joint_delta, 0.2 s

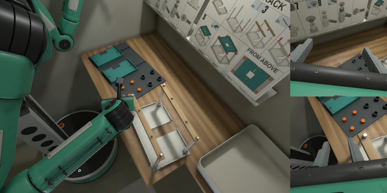R joints -43 28 19 139 74 -72 118, 271 -254 1031, 28 68 -68, 93 -37 1, 40. L joints 15 -4 2 134 25 -93 157, 556 153 1233, 75 -45 -48, -54 -84 -6, 110. Torso joints 848. Base. Camera 137 -609 1610, 34 44 -83, 84 -54 6

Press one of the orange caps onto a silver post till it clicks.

R494428418526380542543502 B500500500
